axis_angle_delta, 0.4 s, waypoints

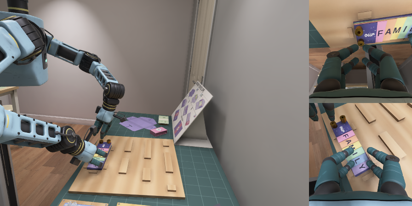R 277 -217 45, 57 45 -69, 58 -81 -5, 29, tips 19 -22 131, 19 23 131, -19 23 131, -19 -23 131. L 315 -76 78, -25 17 -95, -56 -83 0, 8, tips 18 12 131, 19 -12 130, -19 -11 131, -19 11 131. Base. Camera 152 -887 481, 45 84 -29, 89 -45 7

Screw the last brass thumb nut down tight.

right position: 0.0 -0.1 -0.5; rotation: 0.18 0.86 -0.48 0.3; gripper: 2.9; index: 0.0 0.0 0.0; middle: 0.0 0.4 0.1; ring: 0.0 0.0 0.1
left position: 0.7 -2.0 0.0; rotation: 0.00 0.00 1.00 63.1; thumb: 0.0 0.0 0.0; index: 0.0 0.0 0.1; middle: 0.0 0.0 0.0; ring: 0.0 -0.1 0.0
base: 0.0 0.0 0.0
